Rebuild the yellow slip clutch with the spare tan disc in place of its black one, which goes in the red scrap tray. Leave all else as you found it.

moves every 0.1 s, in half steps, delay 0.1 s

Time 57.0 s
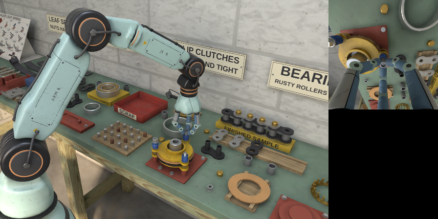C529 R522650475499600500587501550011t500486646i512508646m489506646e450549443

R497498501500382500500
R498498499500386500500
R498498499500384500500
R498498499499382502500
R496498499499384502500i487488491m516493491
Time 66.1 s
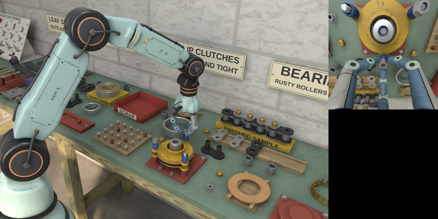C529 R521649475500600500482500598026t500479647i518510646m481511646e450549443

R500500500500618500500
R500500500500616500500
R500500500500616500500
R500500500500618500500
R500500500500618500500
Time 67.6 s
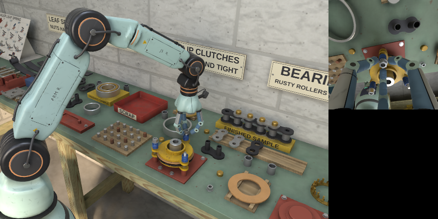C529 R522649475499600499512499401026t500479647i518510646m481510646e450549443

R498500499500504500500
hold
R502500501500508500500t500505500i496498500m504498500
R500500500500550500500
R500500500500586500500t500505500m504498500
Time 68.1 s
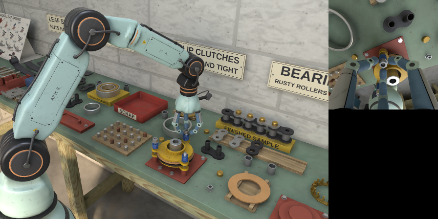C529 R521649475500600500498500400025t500480647i517510646m482510646e450549443

R500500500500574500500t500505500i496498500m504498500
R500500500500538500500t500505500i496498500m504498500
R500500500500494500500t500500499i496498500m504498500
R500500500500458500500t500502499i499500500m501500500
R500500500500434500500t500507497i493496496m506496496
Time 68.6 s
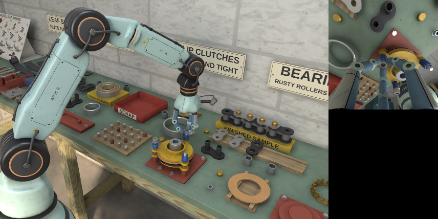C529 R521649476499600500456500410014t500485647i513508647m487508647e450549443

R500500500500420500500t500513495i488492493m512493493
R498500499500408500500t500515493i484489490m517491490
R498500499500398500500i485489490
R500500500500392500500
R500500500500390500500
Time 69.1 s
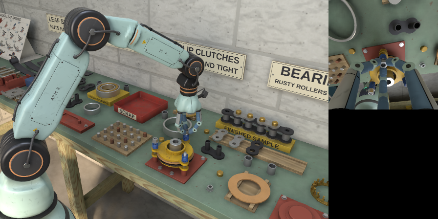C529 R521649476500600500532500405011t500486647i512508646m488507646e450549443

R500500500499390502500
R500500500499392502500
R500500500500392500500
R498500499500390500500
R498500499500390500500i486488490
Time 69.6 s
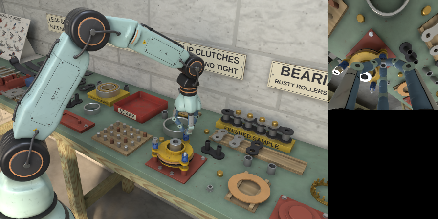C529 R521649476500600500598500479011t500486647i512508646m488507646e450549443

R500500500499392502500
R500500500499392502500
R500500500500392500500
R500500500500392500500
R498500499500390500500
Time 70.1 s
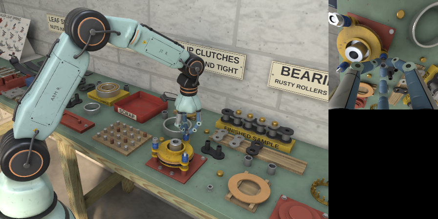C529 R521649475500600500561500579011t500487647i512508646m488507646e450549443

R498500499500390500500
R500500500500390500500
R500500500500392500500
R498500499500392500500
R498500499500392500500
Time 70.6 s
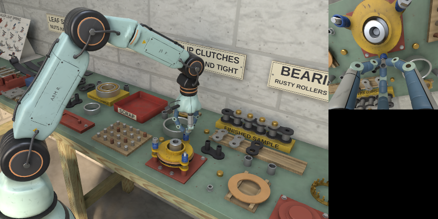C529 R522649475500600500473500596011t500487647i512507646m488507646e450549443

R498500499500390500500i487488491
R500500500500390500500
R500500500498390499500
R498500499498392499500
R498500499499398502500
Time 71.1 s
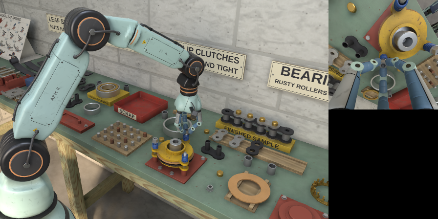C529 R522649476500600500404500527011t500486647i512507646m488507646e450549443

R498500499499438502500
R498500499500478500500
hold
hold
Rt500511495i490491494m512494493
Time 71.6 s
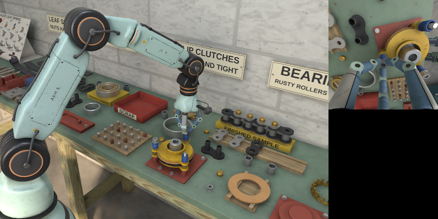C529 R521649476500600499402500478011t500486647i512507646m488506646e450549443

R500498500500512500500t500504498i497497498m504498498
R500498500500554500500t500499500i501501500m499500500
R500500500500596500500t500497500i502502500m497501500
R501500498500614500500t500495500i503503500m495502500
R500500500500618500500t500494499i505504500m494503500
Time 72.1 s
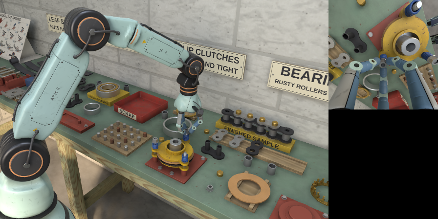C529 R521649475500600499407500537019t500482647i515508646m485509647e450549443

R500500500500618500500t500495499m494503500
R500500500500616500500t500498500i502501500m497501500
R500500500500620500500m499500500
R500500500500618500500t500501500m501500500
R500500500500618500500
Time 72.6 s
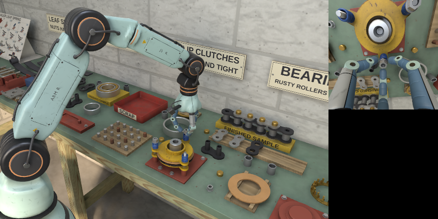C529 R521649476499600500493500600027t500478647i518511646m481511647e450549443

R500500500500618500500
R500500500500616500500
R500500500500618500500
R500500500500618500500
R500500500500618500500
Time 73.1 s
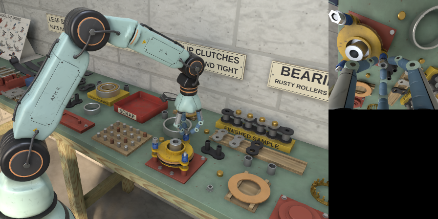C529 R521649476499600500587501550027t500478647i518511646m481511646e450549443

R500498500500616500500
R500498500498618499500
R500500500498618499500
R500502500500616500500
R500500500501618498500
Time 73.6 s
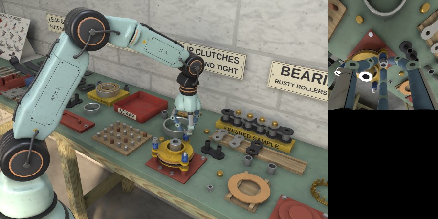C529 R521649476499600499583500445027t500478647i518511646m481511646e450549443

R500500500501618498500
R500500500500616500500
R500500500500610500500
R500500500500568500500
hold
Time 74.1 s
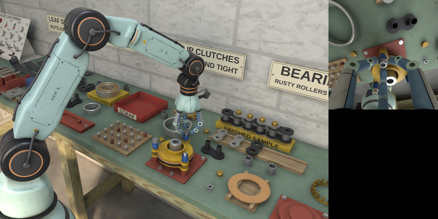C529 R521648476499600500505500400027t500478647i518511646m481511646e450549443

hold
hold
R500500500500550500500t500505500i496498500m504497500
R500500500500596500500
R500500500500592500500t500505500i496498500m504497500
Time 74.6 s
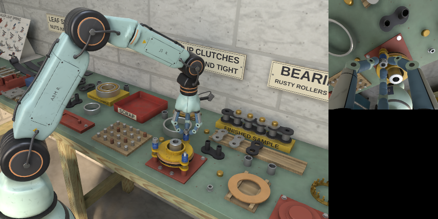C529 R521648476499600500475500403022t500481647i517510647m483510647e450549443

R500500500500564500500t500505500i496497500m504498500
R500500500498514499500t500505500i496497500m504498500
R500500500498468499500t500500499i498499500m505498500
R498500499500438500500t500503498i496498498m503498498
R498500499502422501500t500509496i491494495m509495495
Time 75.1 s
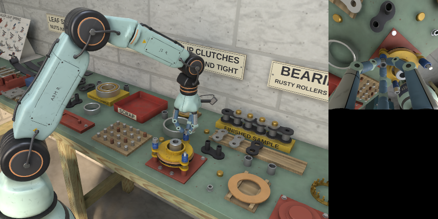C529 R521648476499600499464499407014t500484647i513508647m487507647e450549443

R500500500500404500500t500514494i485490491m514493491
R500500500500394500500t500514493i484489489m516492490
R500498500500390500500i485489490
R500498500500388500500m515492491
R500498500500388500500
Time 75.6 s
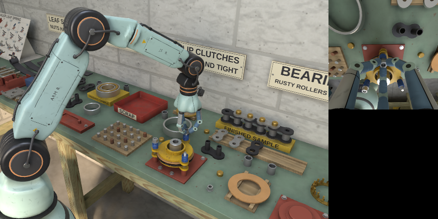C529 R521649476500600500549500413011t500486646i512508646m488506646e449548443

R500498500499390502500
R500498500499388502500
R500498500500386500500
R500498500502390501500
R500498500500388500500i486488490
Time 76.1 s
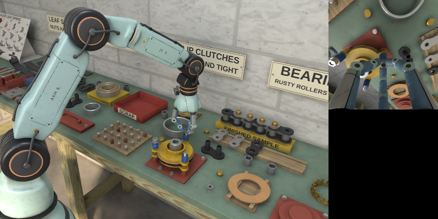C529 R521648475500600500600500500011t500487646i512508646m488506646e449548443

R500498500500388500500
R499498502500386500500
R500498500499388502500
R498498499500388500500
R498498499500388500500
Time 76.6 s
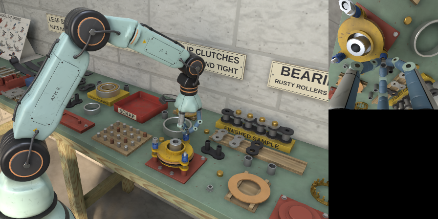C529 R522648475500600500539500592011t500486646i512508646m488506646e450548443

R498498499500388500500
R498498499500388500500i486487490
R498498499500390500500
R498498499500388500500
R498498499500388500500
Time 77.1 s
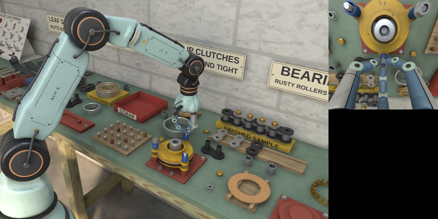C529 R522648476500600500440500580011t500486646i512507646m488506646e450548443

R498498499498388499500
R498498499498388499500
R498498499500388500500
R501498498499396502500
R501492498499436502500
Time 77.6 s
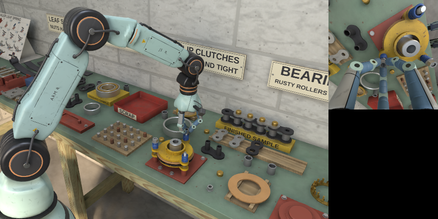C529 R521648476500600500400500497011t500486646i513506646m489506646e449548443

R500482500500484500500
R504472499501526498500
R513472494500556500500
R535482484500580500500
R558494476500600500500
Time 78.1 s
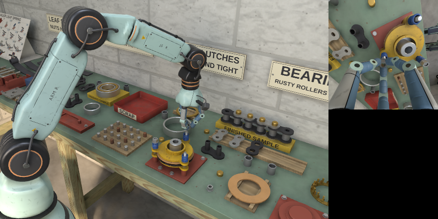C529 R524642474500600500400500509011t500486646i513506646m489507646e449548442

R567502473500608500500
R569502469500610500500
R570500470498614499500
R570500470499614497500
R570500470501614498500
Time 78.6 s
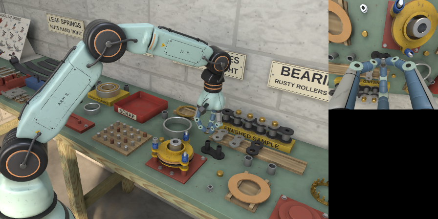C529 R542642467499600499456500590011t500486646i513506646m489507646e461556441

R568502471501612498500
R558514475500612500500
R547526479500612500500i483492490m513490492
R529544488499612497500
R512560495499612497500
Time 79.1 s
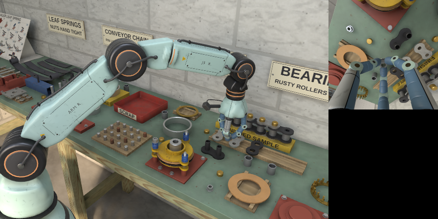C529 R558646460499600500558501581011t500486646i514504646m489507646e474568439

R503568499501610498500
R500570500500604500500
R500556500500584500500i483493490m513489491
R500544500501560498500
R500542500501530498500
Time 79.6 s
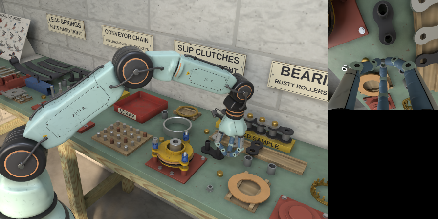C529 R559664460499600500600501500011t500486646i513505646m488506646e478574440

R498548499
R500542500
R499530502
R500516500500500500500
hold
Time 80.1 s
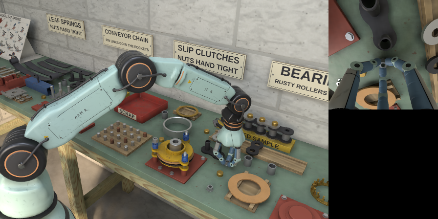C529 R558674460499600500600501496011t500486646i512506646m488506646e480577441

hold
hold
R500498500t500507497i492496496m507495496
Rt500501500i499500500m501500500
R500498500t500498500i502501500m498501500
R500496500t500496500i503502500m497502500
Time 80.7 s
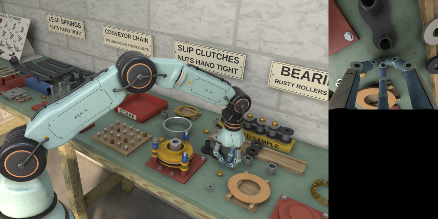C529 R559673460499600500600501496014t500485647i513506646m487507647e480577441

R500484500t500494499i505503499m495503499
R500468500i504503500
R500456500500502500500t500497500m497502500
R500446500500508500500
R500434500500522500500
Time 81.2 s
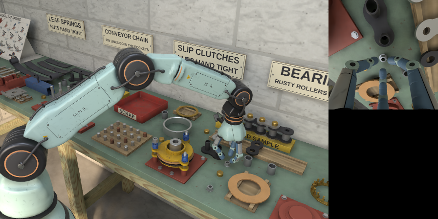C529 R559664460500600500600500493026t500479646i518510646m482510646e478574440

R497424501500536500500
R485414501500550500500
R466416502500560500500
R432440503500566500500
R401470506499566502500
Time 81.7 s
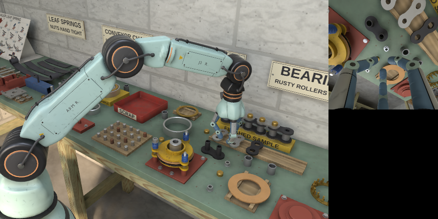C529 R551644460500600500585500447026t500478646i518510646m482510646e468561439

R386488508499562502500
R382496507500562500500
R381500506500562500500
R382500507499560502500
R380500508499562502500
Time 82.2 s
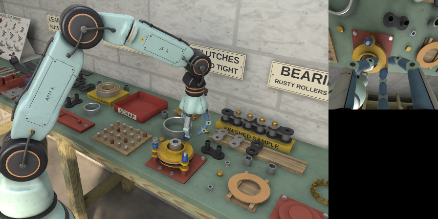C529 R522642462500600500547500412026t500478646i518510646m482510646e448546437

R382500507499560502500
R396500505501554503500
R415502502501546503500
R449510503499532502500
R479518502499522502500
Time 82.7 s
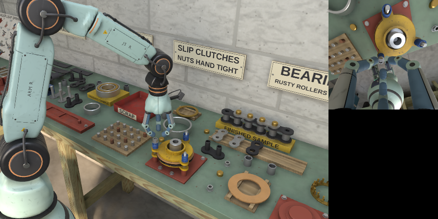C529 R494642463500600500499500400026t500478646i518510646m482510646e426536432

R496514501
hold
R500500500500500500500
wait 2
R500512500
R497524501500502500500
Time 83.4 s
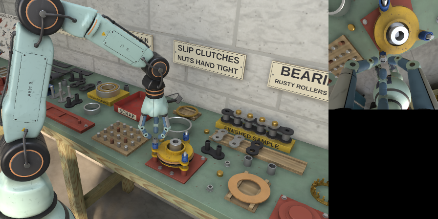C529 R493645463500600500492500400026t500478646i518510646m482510646e426536432

R497526501
R500520500
R500512500
hold
hold
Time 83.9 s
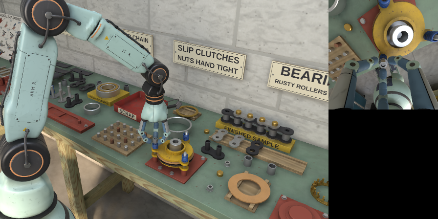C529 R493650463499600500491500400026t500478646i518510646m482510646e428537433

hold
Rt500505500i496499500m504499500
hold
Rt500505500i496498500m504498500
Rt500505500i497498500m503498500
Rt500505500i497498500m503498500
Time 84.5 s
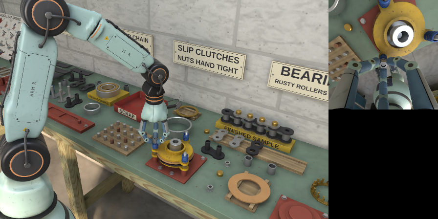C529 R493650463500600500491500400018t500483647i515509646m485509646e428537433

Rt500499500i501500500m503498500
Rt500499499m504498500
Rt500507497i493496497m505497497
Rt500519491i480489488m517490488
Rt500523487i474485482m524486482
Rt500522488i477486484
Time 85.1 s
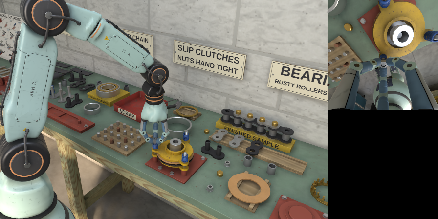C529 R493650463500600500491500400011t500487646i512508645m489507646e428537433

Rt500521488
R500500500500498500500i477485484
R501500498500496500500m523486483
hold
R500500500500496500500t500522487i476484482m524486481
Rt500525485i473482479m527484478
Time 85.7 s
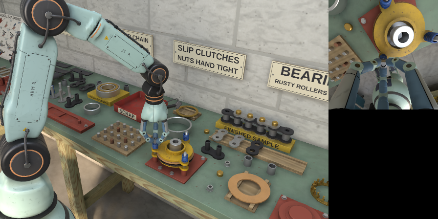C529 R493650463500600500493500400011t500487646i512508645m489506645e428537433

R500500500500496500500t500524486i474483480m526485480
R500500500499494502500t500521488i478484484m523487483
R500500500501492503500
R500500500502492501500
R500500500500490500500t500523486i476482481m526486480
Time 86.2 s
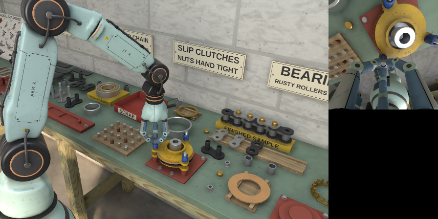C529 R493650463499600500498499400011t500487646i511508645m488506645e428537433

R500500500500488500500t500526483i473480477m529484476
R500500500500488500500t500528482i471478474m532483473
R498500499500486500500
R498500499500482500500i472477474m533484473
R498500499500480500500
